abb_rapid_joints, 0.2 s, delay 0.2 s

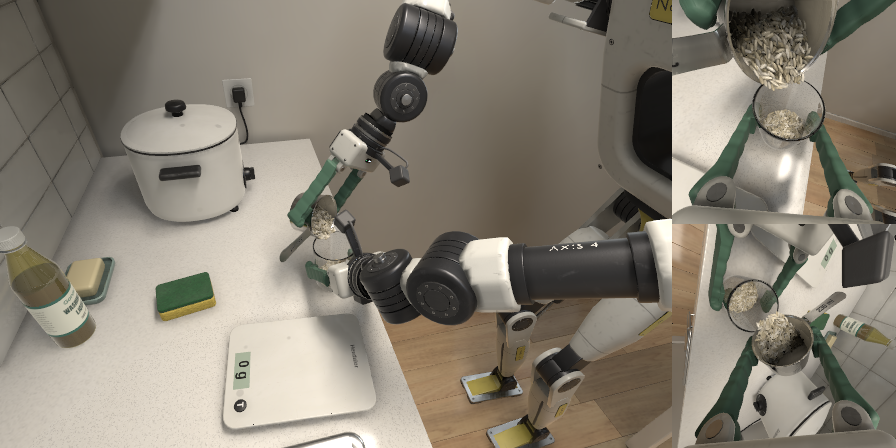R joints 122 5 -122 82 -48 -17 -136, 723 -46 1053, 58 9 -81, 66 53 53, 76. L joints 97 16 -114 59 -11 28 71, 691 -17 951, 14 -79 -60, -98 -18 0, 74. Torso joints 530. Camera 814 473 1471, -19 -75 -64, -97 23 2
T_ROB_R: MoveAbsJ [122.1,5.3,-121.8,81.6,-48.4,-16.8,-136.3], vmax, fine, tool0;
T_ROB_R: g_MoveTo 76.1;
T_ROB_L: MoveAbsJ [97.2,15.8,-113.9,59.0,-11.3,28.4,71.4], vmax, fine, tool0;
T_ROB_L: g_MoveTo 74.1;
Set_torso [530.4];

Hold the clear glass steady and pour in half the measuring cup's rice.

T_ROB_R: MoveAbsJ [119.2,12.1,-117.4,74.4,-42.8,1.2,-141.7], vmax, fine, tool0;
T_ROB_R: g_MoveTo 54.7;
T_ROB_L: MoveAbsJ [97.1,15.7,-113.9,58.9,-11.3,28.4,71.4], vmax, fine, tool0;
T_ROB_L: g_MoveTo 116.2;
